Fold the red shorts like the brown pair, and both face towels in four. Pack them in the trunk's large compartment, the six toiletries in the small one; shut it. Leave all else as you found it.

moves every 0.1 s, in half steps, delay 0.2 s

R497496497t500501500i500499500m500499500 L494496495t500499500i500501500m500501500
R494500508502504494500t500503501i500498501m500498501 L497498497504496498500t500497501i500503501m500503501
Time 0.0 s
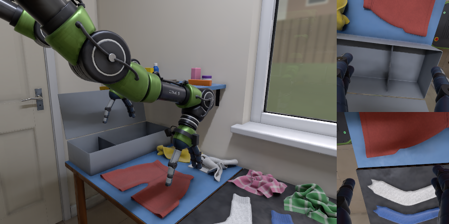C513 R512584402500600500565500576126t500425646i512574647m488574647e462498361 L443561484500600500435500424126t500575645i512426647m488426647e393474445

R487504523504508485500t500511504i500492503m500492503 L500502500508488496500t500489504i500509503m500509503
R480508538505514478500t500503500i500499500m500499500 L503506503512482494500t500497501i500501501m500501501
R475506547507518475500t500511503i500491502m500491502 L505508507515476494500t500488504i500509503m500509503
R472504550510522472500t500498497i500501498m500501498 L506508508516474493500t500502497i500500498m500500498
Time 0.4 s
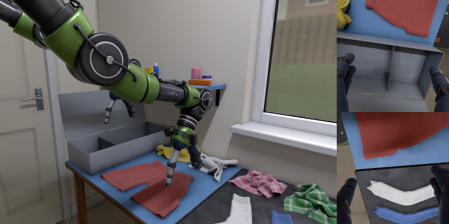C513 R511585405505600501568495573120t500432648i512569648m488569648e459500361 L444561485501600503438503421120t500568648i512431648m488431648e391478443

R468504552511524470500t500500498i500499498m500499498 L508508506516472493500t500501497
R463502552513526472500t500498497i500500498m500500498 L507508503515470491500t500504497i500498498m500498498
R457498553514528473500t500502499i500498499m500498499 L507506503515468491500t500498499i500502499m500502499
R451494551516530474500t500504500i500496500m500496500 L506504502515468491500t500496500
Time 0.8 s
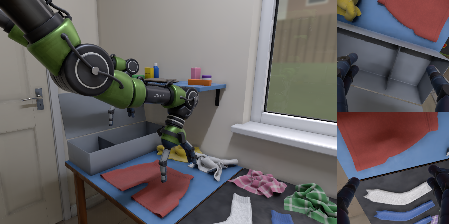C513 R507586413521598505574481564117t500433646i512567647m488567647e451506360 L446563486503599512451512414119t500568646i512432647m488432647e388484440

R447492547517530475500t500504501i500497501m500497501 L504502501513466490500t500496500i500504500m500504500
R441488545518532478500t500514502i500490502m500490502 L501500498513466490500t500496500i500504500m500504500
R435484542521534481500t500503500i500497500m500497500 L501498496512464489500t500496500i500504500m500504500
R430480538522536482500t500502499i500498499m500498499 L499498494512462489500t500496500
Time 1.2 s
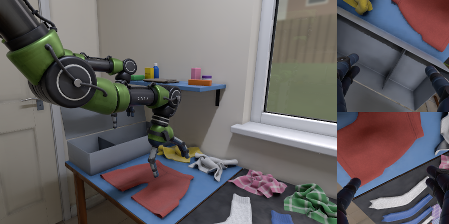C513 R501585420533594508580467551110t500436646i512564647m488564647e444510358 L447564487504598519465519408111t500564646i512436647m488436647e386489438

R424478533524536486500t500500499i500499499m500499499 L498496490509462489500t500496500i500504500m500504500
R418476528524536489500t500502499i500498499m500498499 L496494486507460488500t500496500
R413474525525538492500t500504500i500496500m500496500 L494492485507460488500t500496500i500504500m500504500
R408472518525538495500t500504500i500496500m500496500 L492492481504460488500t500496500i500504500m500504500
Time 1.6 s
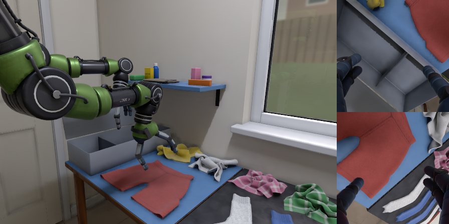C513 R490582426544589512584455530100t500442646i512559647m488559647e435515353 L447563487505596526486526405102t500560646i512440647m488440647e381496434

R403468514527538499500t500504500i500495500m500495500 L491490480503460487500t500496500
R400466509526538503500t500504500 L489488476500462487500t500496500i500504500m500504500
R398464505526538506500t500504500i500496500m500496500 L487484471500462487500t500496500i500504500m500504500
R396462498525538510500t500504500i500495500m500495500 L487482469499462486500t500496500i500504500m500504500
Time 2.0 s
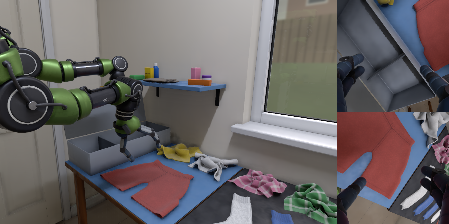C513 R474577429549586514587450503090t500447646i512554647m488554647e425520343 L446562484505595530511529405093t500555646i512445647m488445647e375504428

R393462493526536513500t500504500 L484482466497462487500t500496500i500504500m500504500
R391460489526534516500t500504500i500495500m500495500 L483480463496462486500t500496500i500504500m500504500
R389458484525534520500t500504500i500495500m500495500 L482480462494464488500t500496500i500505500m500505500
R388456479522532523500t500504500i500495500m500495500 L482478459493464487500t500496500
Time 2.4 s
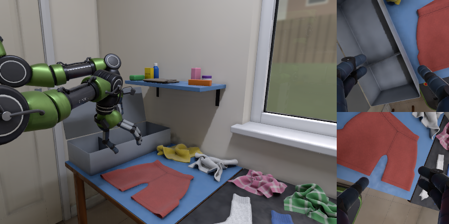C513 R457571429547587516588457479081t500451646i512549647m488549647e418523334 L444559479505595530533527409084t500550646i512449647m488449647e369509423

R389454474521532525500t500505500i500495500m500495500 L483476458490466487500t500496500i500504500m500504500
R389454472520530526500t500505500i500495500m500495500 L481476456490466487500t500496500i500504500m500504500
R392452469517528529500t500502500i500498500m500498500 L480474455490468487500t500496500i500504500m500504500
R394452465516526531500t500511498i500491499m500491499 L480474455489470488500t500496500i500505500m500504500
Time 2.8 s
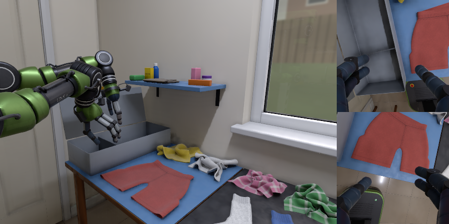C513 R440564425538590519587472459070t500456646i512543647m488543647e414524324 L442556472507596527551520416075t500546646i512454647m488454647e363514418

R397450465515524533500t500504500i500496500m500496500 L481472454487472487500t500495500i500505500m500505500
R399450462515522533500t500505500i500495500m500495500 L481474454487472487500t500495500i500505500m500505500
R405448461512520533500t500504500i500497500m500497500 L481474454486474489500t500495500i500505500m500505500
R409448460509518533500t500513498i500490499m500490499 L480472455486476489500t500495500i500505500m500505500
